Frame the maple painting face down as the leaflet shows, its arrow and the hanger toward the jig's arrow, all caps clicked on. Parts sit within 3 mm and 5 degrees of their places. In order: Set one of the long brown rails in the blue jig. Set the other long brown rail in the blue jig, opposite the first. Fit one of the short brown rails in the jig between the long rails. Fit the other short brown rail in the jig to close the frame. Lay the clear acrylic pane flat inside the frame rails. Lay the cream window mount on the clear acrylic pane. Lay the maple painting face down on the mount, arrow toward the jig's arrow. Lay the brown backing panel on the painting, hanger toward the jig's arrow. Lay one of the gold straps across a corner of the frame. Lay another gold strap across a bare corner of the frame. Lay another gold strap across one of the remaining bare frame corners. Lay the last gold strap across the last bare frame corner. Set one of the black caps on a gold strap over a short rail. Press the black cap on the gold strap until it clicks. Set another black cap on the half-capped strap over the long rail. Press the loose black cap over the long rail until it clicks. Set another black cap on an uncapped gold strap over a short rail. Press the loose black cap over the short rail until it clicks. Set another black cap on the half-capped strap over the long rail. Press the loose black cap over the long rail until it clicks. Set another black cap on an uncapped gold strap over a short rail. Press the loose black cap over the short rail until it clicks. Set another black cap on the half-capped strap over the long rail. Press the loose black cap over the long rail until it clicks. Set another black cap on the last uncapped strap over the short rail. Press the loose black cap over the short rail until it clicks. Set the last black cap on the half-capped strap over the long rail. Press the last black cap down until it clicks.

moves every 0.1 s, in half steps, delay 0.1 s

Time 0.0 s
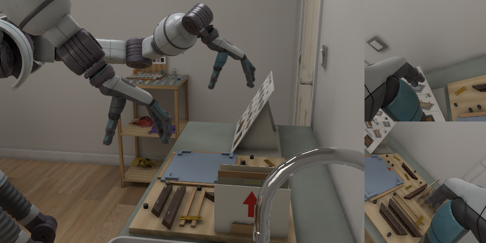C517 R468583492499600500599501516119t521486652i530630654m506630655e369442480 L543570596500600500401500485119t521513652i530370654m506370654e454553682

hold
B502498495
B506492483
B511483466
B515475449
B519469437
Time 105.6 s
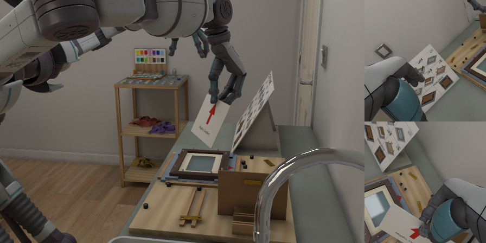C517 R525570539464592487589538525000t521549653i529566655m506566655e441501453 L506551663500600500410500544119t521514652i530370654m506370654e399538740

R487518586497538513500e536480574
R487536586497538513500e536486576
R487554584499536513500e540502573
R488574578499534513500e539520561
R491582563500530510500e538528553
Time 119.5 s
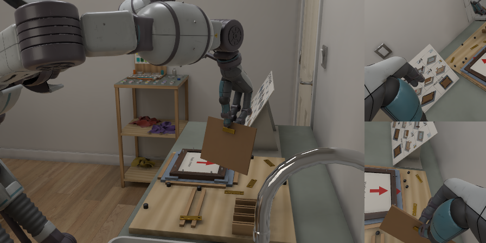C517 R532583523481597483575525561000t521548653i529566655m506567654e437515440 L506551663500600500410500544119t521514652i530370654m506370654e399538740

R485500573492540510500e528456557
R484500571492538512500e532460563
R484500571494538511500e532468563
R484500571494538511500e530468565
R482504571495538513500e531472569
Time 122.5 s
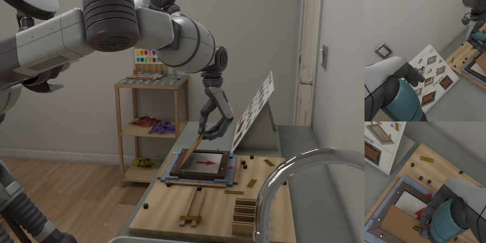C517 R517606570447584511582554483000t521548653i529566655m506567654e459509478 L506551663500600500410500544119t521514652i530370654m506370654e399538740

hold
Rt501509497i500494497m500497498
R500502500t499500500i500499500m500499500
Rt500499500i500501500m500501500
hold
Rt500500499i500501500m500501500
Rt500499500i500501500m500501500
Rt500495500i500505500m500506500
Rt500491500i500511499m500510499
Rt500489500i500512500m500511500
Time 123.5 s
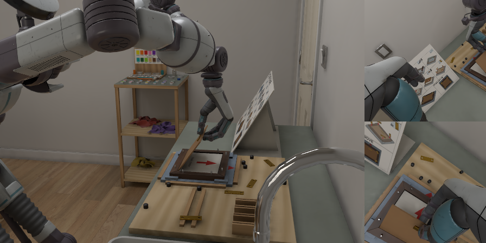C517 R517607570447584511582554483005t521544653i529570655m506570655e459510479 L506551663500600500410500544119t521514652i530370654m506370654e399538740

Ri500509500m500508500
hold
hold
hold
R502500500
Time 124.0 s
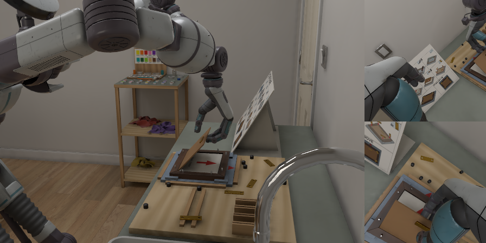C517 R517607570447584511582554483028t521534653i529582655m505582654e459510479 L506551663500600500410500544119t521514652i530370654m506370654e399538740

hold
R504502499
R508506498e500500502
R516512497e506506509
R523518495e508512511
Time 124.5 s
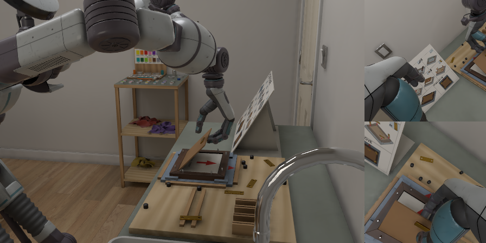C517 R519608569447584511582554483028t521533653i529582655m506582654e460510479 L506551663500600500410500544119t521514652i530370654m506370654e399538740

R527528494e509522506
R525536495502500500500e512526508
R523540495
R520538496
R516536497
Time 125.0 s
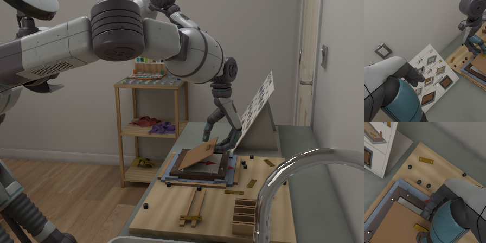C517 R525615568446584511582555484028t521533653i529582655m506582654e462515481 L506551663500600500410500544119t521514652i530370654m506370654e399538740

R512534498
R510530498
R508526498
R504524499
R506516499
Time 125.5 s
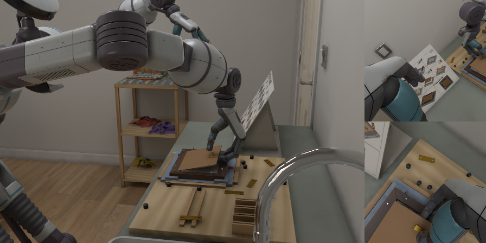C517 R527623568446584511582555484028t521533653i529582655m506582654e464521482 L506551663500600500410500544119t521514652i530370654m506370654e399538740

R508508498
R510502498e502496508
R510498498e501496506
R512486498e501494504 Le502502500
R510472498e496486501
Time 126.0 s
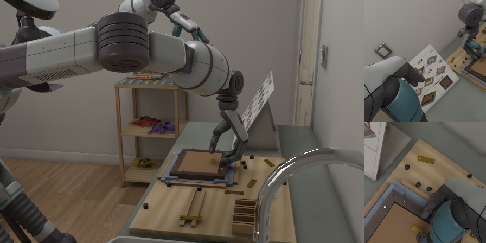C517 R530624567446584511582555484028t521533653i529582655m506582654e465522483 L506551663501600500410500544119t521514652i530370654m506370654e399538740

R506460499e496482501
R504452499e493478495
R504460499e496482499
hold
R500498500
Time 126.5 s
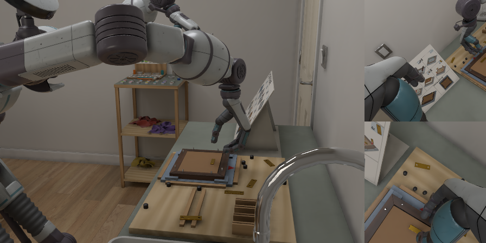C517 R531615567447584511582554484028t521533653i529582655m506582654e464518483 L505551663501600500410500544119t521514652i530370654m506370654e399538740

hold
hold
hold
Rt500495502i500507502m500496497
Rt500481503i498522503m501481483
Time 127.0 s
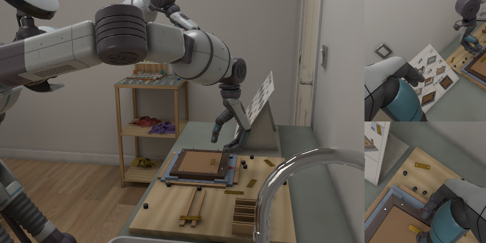C517 R531615567447584511582555484029t521533653i529583655m506582654e464518483 L506551663500600500410500544119t521514652i530370654m506370654e399538740

Rt500468501i494537500m502472460
Rt501465498i493536496m502481454
Rt501473497i495524495m501493465
Rt501483497m501499482
Rm501498492
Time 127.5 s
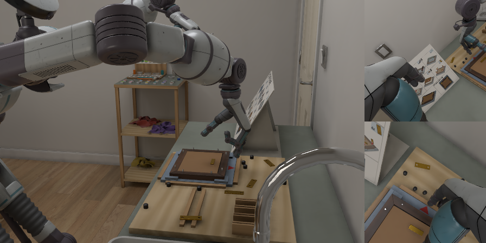C517 R531615567447584511582555484080t521491653i522628653m508555601e464518483 L506551663500600500410500544119t521514652i530370654m506370654e399538740

Rm501500494
Rm500501496
hold
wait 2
R507502503500498498500t499502501i499491502
R513504505499496494500t499505501i499488502
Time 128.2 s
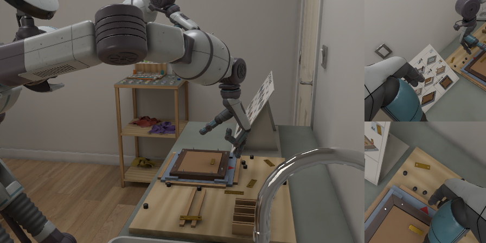C517 R531615567447584511582555484085t522486652i522629653m508555593e464518483 L506551663500600500410500544119t521514652i530370654m506370654e399538740

R518504507498494492500t500509501i500486501
R519504504498494492500t500511501i500489500
R522506506498494492500t500511501i500490500
R524508509500494490500t500507499i500490498
R529508510499492488500t500504498i500489492
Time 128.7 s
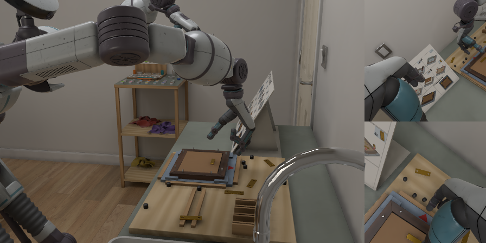C517 R536617568451587507586549487060t521501654i521608655m508555593e465519485 L506551663500600500410500544119t521514652i530370654m506370654e399538740

R533508510499492486500t500506499i502490487
R535508511499490486500t500509500i503491484
R533508511499490486500t500509498i502492489e504498518
R535508511499490486500t501510492i502491495
R535508509499490484500t502511484i501491499
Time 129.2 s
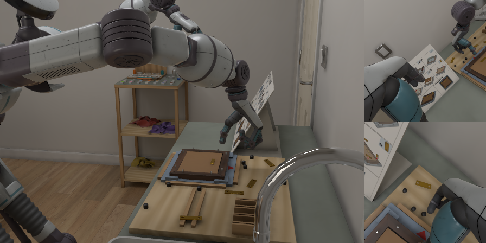C517 R545619571461592503592539495040t522512652i524591636m508555593e466521489 L506551663500600500410500544119t521514652i530370654m506370654e399538740

R537508509501490484500t502510483
R535510511501490485500t501509488i501494499
R535510511501492485500t501509495i501495500
R535510511501492484500t500509499
R535510511501490484500i500498500e507522505
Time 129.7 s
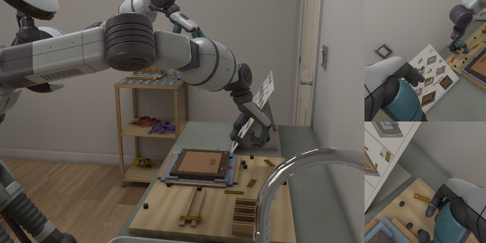C517 R555621573473596501596527502018t524529634i526580635m508555593e468523493 L506551663500600500410500544119t521514652i530370654m506370654e399539740

R535510511501490485500e508534498
R537510509501490485500t500502500e506532501 Le498498500
R537510509501490485500t500503500
R537506511501490484500t500503500
R533512510501490485500t500500499i500498499
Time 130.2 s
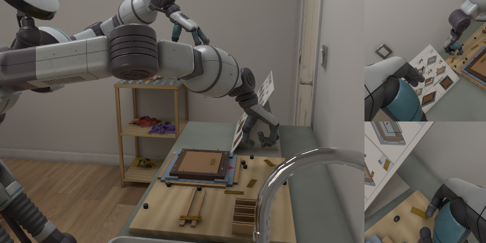C517 R565623576485599499598515512011t524535634i526579635m508555593e469529494 L506551663501600500410500544119t521514652i530370654m506370654e399539740

R531516510501490485500t501502498i501496498m500500497
R530518508501492487500t500502500i500500501m500499500
R526520507502494489500t500502500i500499500m500499500
R522522506502494489500i500502501m500500501
R520522506502494491500
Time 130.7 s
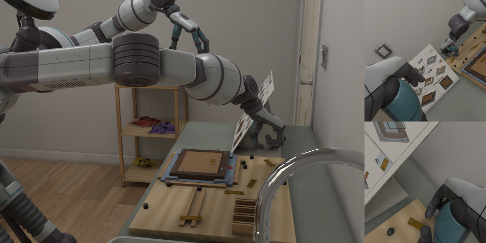C517 R572628578496600499598504519007t524538633i526577635m508554592e470535496 L506551663500600500410500544119t521514652i530370654m506370654e399539740

R517522503502496491500
R509522502501498496500e501508506
R502522502
R500520500
R500520500
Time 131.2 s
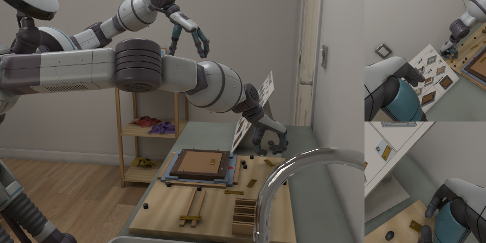C517 R575633579500600500598500522008t524538633i527578635m508554593e471538498 L506551663500600500410500544119t521514652i530370654m506370654e399539740

hold
R502504500
hold
hold
R500498500
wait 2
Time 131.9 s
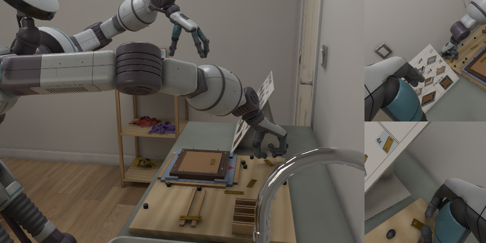C517 R575636579500600500598500522008t524538633i527578635m508554593e471540498 L506551663500600500410500544119t521514652i530370654m506370654e399539740

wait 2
R498508500
R498518500
R498522500
R498520500e502522498
R498516500e498526490
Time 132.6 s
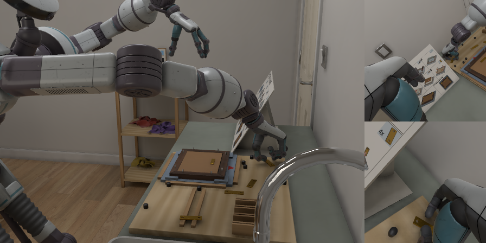C517 R575639579500600500598500522008t524538633i527578635m508554593e472542498 L506551663500600500410500544119t521514652i530370654m506370654e399539740

R498514500e498526490
Re499516494
hold
Ri499501500
hold
R500504498i499501501
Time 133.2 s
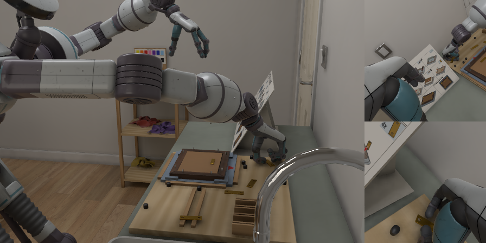C517 R575640579500600500598500521008t524538633i526579634m508554593e471546497 L506551663500600500410500544119t521514652i530370654m506370654e399539740

R500504498t500503500i500497501
Rt500505500i500496501
hold
Rt500503500i501495500
Rt500502500
Rt500499500i500499500
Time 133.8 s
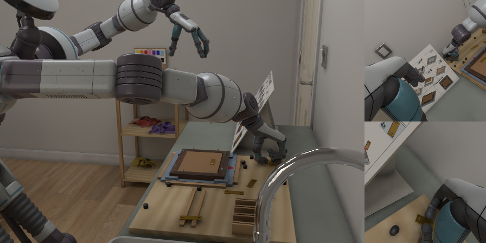C517 R575640579500600501598500521002t524542633i527575635m508554593e471546497 L506551663500600500410500544119t521514652i530370654m506370654e399539740

Rt500502498i500497498m500500497
Rt501505497i501495497m500499496
R494496501498498500500m500500496
R486480503498496500500t501506497i501494498m500500496
R465468509500490500500m500500496
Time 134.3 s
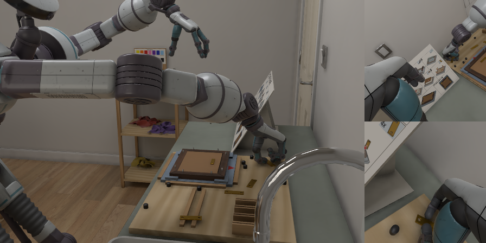C517 R574640579500600500598500522002t524542633i527575634m508554588e471545496 L506551663500600500410500544119t521514652i530370654m506370654e399539740

R440464515500482500500m500500496e487460458
R414470518500476500500t501507497m500500496e486456452
R404468520500474500500e483458448
R398472521500474502500i501493497m500500496e481464449
R398470521500472502500e480464451
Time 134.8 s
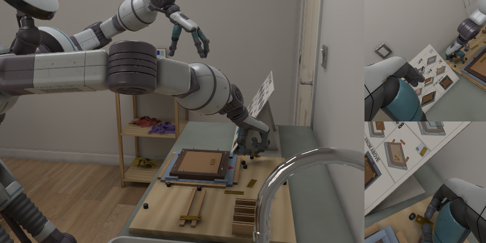C517 R559632583501600500593499536002t524542633i527575635m509554583e468537486 L506551663500600500410500544119t521514652i530370654m506370654e399539740

R402472520500472502500e481468457
R408476519501476504500m500502498e485474468
R430490517501482504500e489484478
R457508511500488502500e496500489
R480522504500494502500e502512498
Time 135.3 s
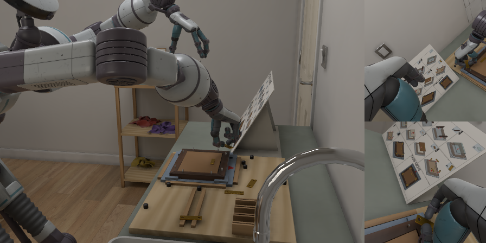C517 R536626587501600500583499555003t524542633i527575635m509556579e464530477 L505551663500600500410500544119t521514652i530370654m506370654e399539740

R494516501e500506500 Le500500500
hold
hold
hold
hold
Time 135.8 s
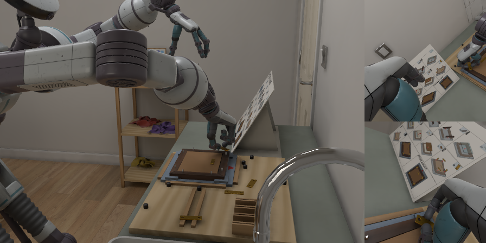C517 R533629588500600500582500557003t524542633i527575635m509556578e464531476 L506551663500600500410500544119t521514652i530370654m506370654e399539740

hold
R502502500502500500500
R502504498506502499500
R500508498506504499500
R500510498
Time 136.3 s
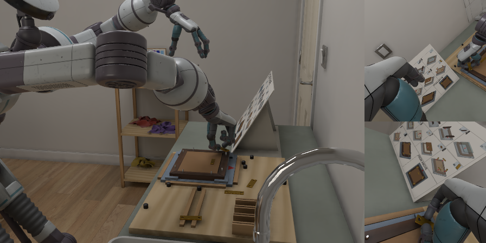C517 R534629588501600502582498557003t524542633i527575635m509556578e464532476 L506551663500600500410500544119t521514652i530370654m506370654e399539740

R500512500502502500500
R502512500
R500512502
R500510502
R500508500
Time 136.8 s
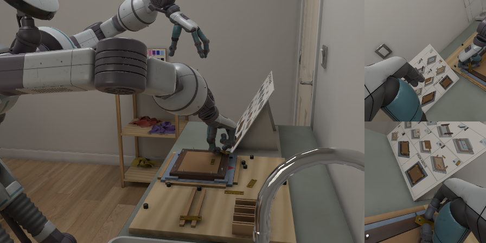C517 R534632588501600504583497555003t524542633i527575635m509556578e464535475 L506551663500600500410500544119t521514652i530370654m506370654e399539740

hold
R500502500
hold
hold
Rt501503499i501497499
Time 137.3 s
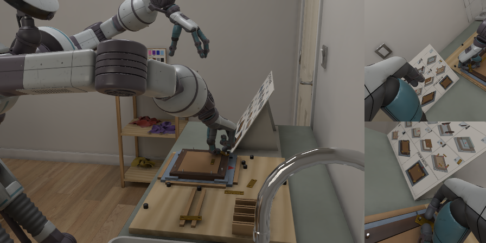C517 R534633588501600504583497555003t524542633i527575635m509556578e464536475 L506551663500600500410500544119t521514652i530370654m506370654e399539740

R500500500t501500500i500499500
Rt500499500i500501500
hold
Rt500498500i500502500
Rt500497500i500503500m500499504
hold
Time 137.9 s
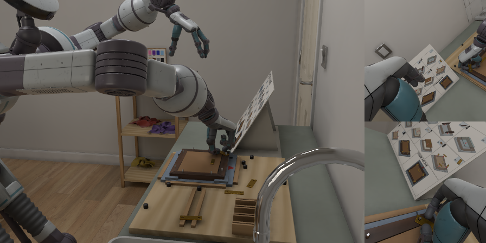C517 R534633588501600504583497555005t525540633i527576635m509556579e464536475 L506551663500600500410500544119t521514652i530370654m506370654e399539740

hold
Rm500499506
Rm500499507
R500498500
hold
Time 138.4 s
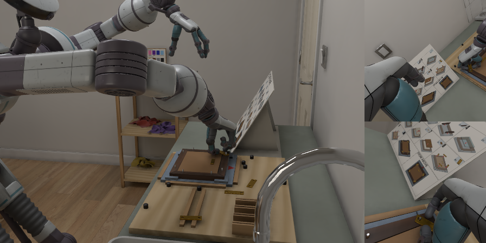C517 R534633588501600504583497555008t524538633i527578635m509554587e464536475 L506551663500600500410500544119t521514652i530370654m506370654e399539740

R500496500m500500502
R500496500m500500503
R501486496500498500500
R501474487500496500500m500500502
R503472467500488500500e484468475
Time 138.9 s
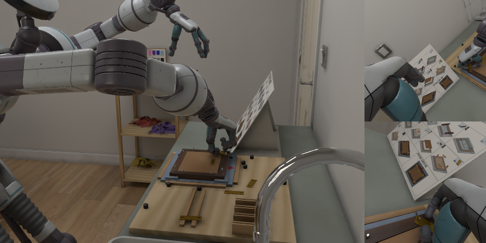C517 R534632588501600504583497556008t525538633i527578635m508554591e464535474 L506551663500600500410500544119t521514652i530370654m506370654e399539740

R503484436500478500500e477472458
R508496410498470500500i499501500
R509500398498466500500
R509502396500464500500
R507502396500464500500
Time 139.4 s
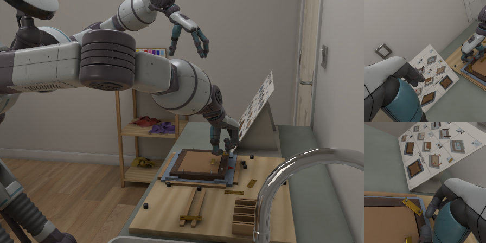C517 R535628571501600502570498571008t525538633i526579635m508554592e458531463 L505551663501600500410501544119t521514652i530370654m506370654e399538740

R507502396498464502500e461562429
R508502394498462502500e463566438
R508504394498462500500e467564450
R508510392498462500500e469562458
R509514396498464500500e475552470
